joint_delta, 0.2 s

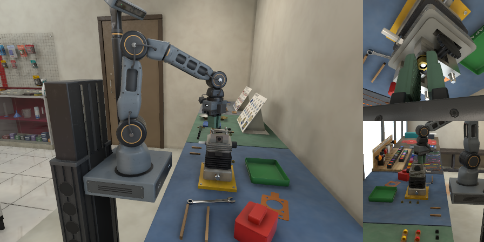R joints -21 -2 119 -1 64 -117, 380 119 233, 0 -1 -100, 67 74 -1, 12. Torso joints 520. Base. Camera 382 -715 456, -16 96 -25, 99 17 1

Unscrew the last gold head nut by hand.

R497501499500501203488 B500500500
